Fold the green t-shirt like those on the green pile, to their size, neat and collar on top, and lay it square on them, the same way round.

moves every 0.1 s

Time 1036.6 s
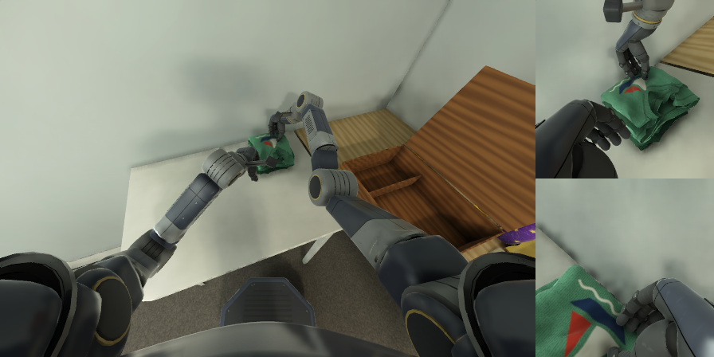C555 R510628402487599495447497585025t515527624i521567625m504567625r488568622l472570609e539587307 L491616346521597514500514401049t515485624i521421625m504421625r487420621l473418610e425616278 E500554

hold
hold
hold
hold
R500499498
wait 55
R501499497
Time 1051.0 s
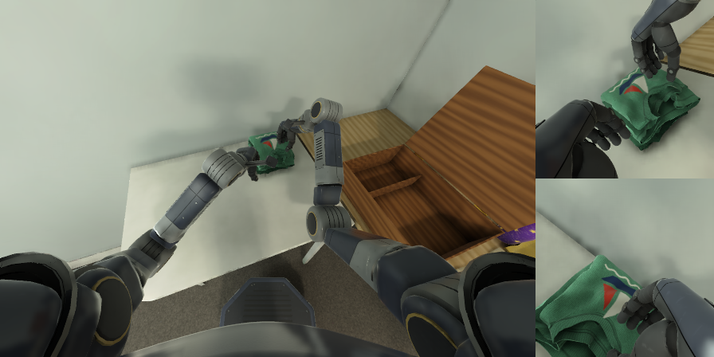C554 R518618378486599496453497588033t515523624i521571625m504571625r488571622l472573609e540607292 L491616346521597514500514401049t515485624i521421625m504421625r487420621l473418610e425616278 E500554

R521493489502497503500t500497500m500503500l500503500
R523493488502496504500t500496500i500503500m500503500r500503500l501503500
R524493488502496503500i500503500m500503500r500503500l501503500
R525492488503496503500t500496500i500503500m500503500r500503500l500503500
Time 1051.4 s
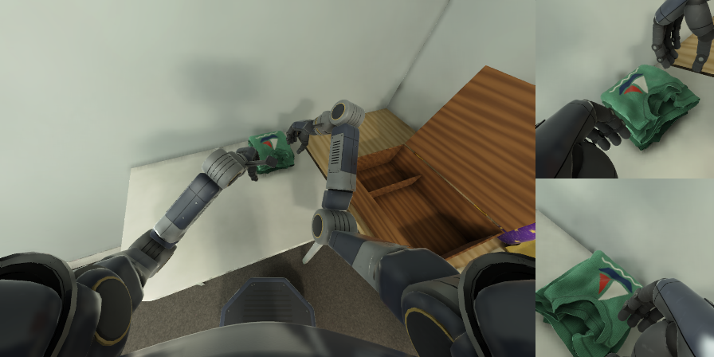C554 R528615373481598498448492585040t515519624i521574625m504575625r488575622l473577609e544610291 L491616346521597514500514401049t515485624i521421625m504421625r487420621l473418610e425616278 E500554

R525492488503496503500t500496500i500504500m500503500r500503500l500504500
R525492488502496504500m500503500r500503500
R524493488502496504500t500496500i500504500m500504500r500504500l500504500
R523493488502496503500i500503500r500504500
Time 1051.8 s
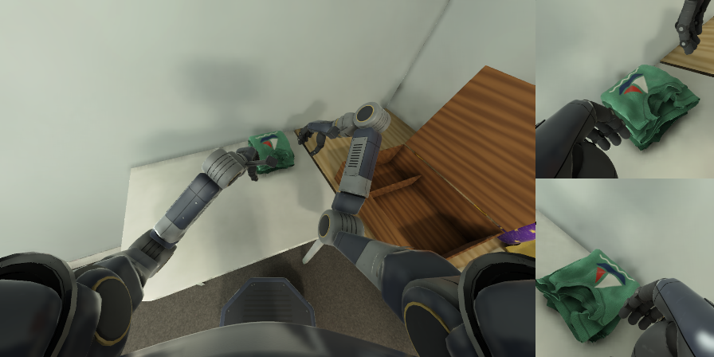C554 R538612369477597501444486582047t515516624i521578625m504578625r488578622l473581609e548611290 L490616346521597514500514401049t515485624i521421625m504421625r487420621l473418610e425616278 E500554

R522493489502497502500t500496500i500504500m500504500r500504500l500503500
R520494490502497502500i500503500m500503500r500503500l500503500
R517495491502497503500t500496500i500504500m500504500r500503500
R513495493501498502500l500502500
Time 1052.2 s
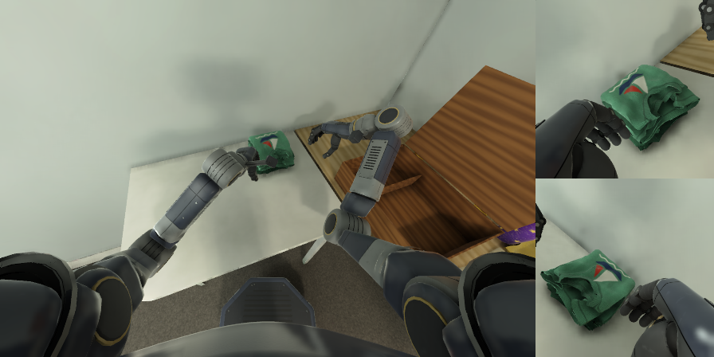C554 R548609364472596504441480578056t514511624i521583625m504583625r488583622l472585609e552611290 L490616346521597514500514401049t515485624i521421625m504421625r487420621l473418610e425616278 E500554

R507497495500499501500l500502500
hold
hold
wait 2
Lt501501500i500499500
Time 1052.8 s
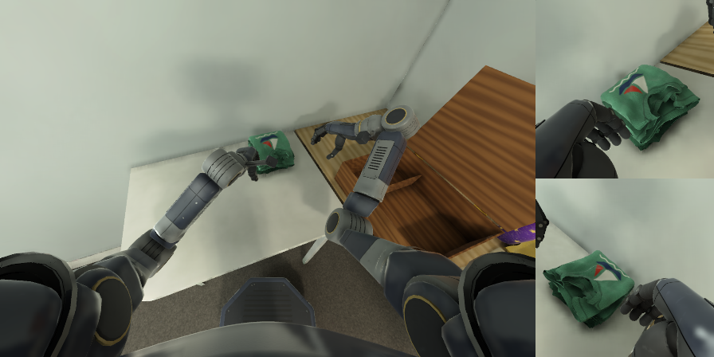C554 R549609363471596503440479577060t514509624i521584625m504584625r488584622l472587609e553611290 L490616346521597514500514401049t515485624i521421625m504421625r487420621l473418610e425616278 E500554

Lt516493501i501489500m500495501r500499500
Lt541473494i502471495m500480502r499488501l498496499
Lt552450478i504453485m500456497r498465497l495487496
Lt538435461i505450474m500439482r496447484l490470486
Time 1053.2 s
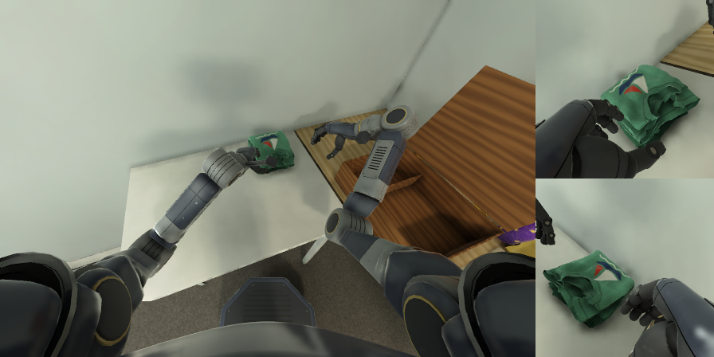C554 R549609363471596503440479577060t514509624i521584625m504584625r488584622l472587609e553611290 L490616346521597514500514401051t563452614i524383617m504389626r486397622l470410607e425616278 E500554

Lt501433454i504465477m500453480r496454480l490468482
Lt485454467i502484487r498475485l493474481
Lt485478484i501494494m500490491r499490492
Lm500494494r499493493l499494493
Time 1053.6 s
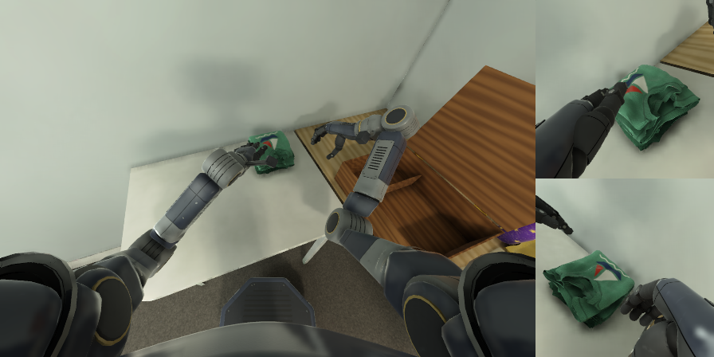C554 R549609363471596503440479577060t514509624i521584625m504584625r488584622l472587609e553611290 L490616346521597514500514401027t557396574i527358598m504351606r483360603l461379587e425616278 E500554

L500500500t497500502m500495496
L502502504502499501500i500499499m500497497
L503504510503497502500m501498498
L504506514504496502500t500499499
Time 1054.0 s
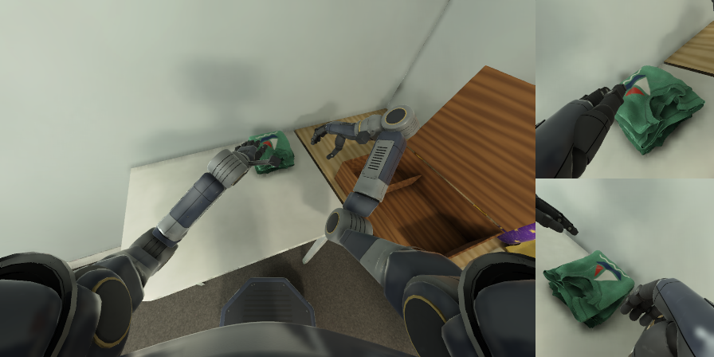C554 R549609363471596503440479577060t514509624i521584625m504584625r488584622l472587609e553611290 L491618350519597517502517401030t555397576i527356597m504347602r482356598l461378585e426616279 E500554

L505508516505495503500
L505509518506495503500
L505509520506494503500
L505510521506494503500t501500500
